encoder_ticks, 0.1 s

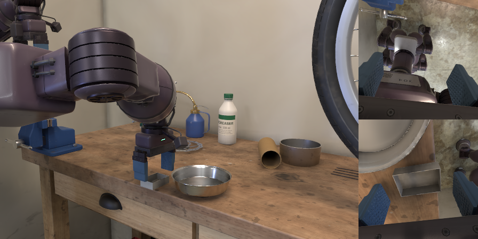R joints 107 111 -89 122 98 -72 123, 559 -436 39, -1 1 -100, -100 -1 1, 94. L joints 147 44 -65 111 126 -98 106, 456 -53 324, 0 0 -100, 0 -100 0, 94. Torso joints 112. Camera -69 -1002 335, 78 60 -19, 61 -79 0
3262,3314,1040,3437,3165,1230,3449,94,3723,2547,1313,3311,3480,934,3253,94,112

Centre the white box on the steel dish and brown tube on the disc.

3253,3317,1034,3436,3160,1241,3445,94,3723,2546,1312,3311,3480,934,3253,94,112
